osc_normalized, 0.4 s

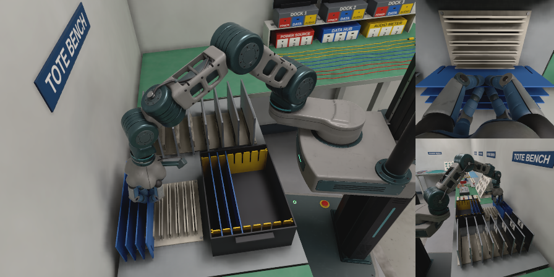R 621 270 108, 13 3 -99, 52 85 10, 8, tips 0 -14 158, 13 0 159, 0 13 159, -14 0 158. Base. Camera 347 710 795, 13 -70 -70, -99 -12 -7

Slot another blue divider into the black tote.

[-0.051, -0.010, 0.217, 0.000, 0.022, 0.000, 1.00, 0.000, 0.048, -0.026, -0.081, 0.000, -0.046, 0.000, -0.082, -0.051, 0.074, 0.000, -0.043, 0.000, 0.000, 0.000]
